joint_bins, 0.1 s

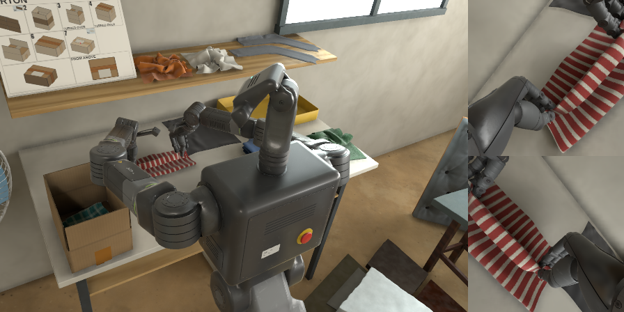R joints 73 10 -75 42 61 -58 18, 659 -94 833, -18 -5 -98, 95 26 -19, 0, tips 14 35 125, 21 49 125, 4 49 126, -13 47 122, -28 49 110. L joints 81 12 -98 43 80 -51 21, 659 106 832, -19 5 -98, -95 25 19, 0, tips 16 -37 125, 24 -51 126, 4 -50 126, -13 -47 121, -28 -49 109. Torso joints 307. Base. Camera -507 483 1805, 65 -47 -60, -52 -85 10

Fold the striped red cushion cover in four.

127 130 128 131 127 127 130 0 128 128 128 128 128 128 128 128 128 128 128 128 128 128 128 128 129 127 132 127 128 131 0 128 128 128 128 128 128 128 128 128 128 128 128 128 128 128 128 128 128 128
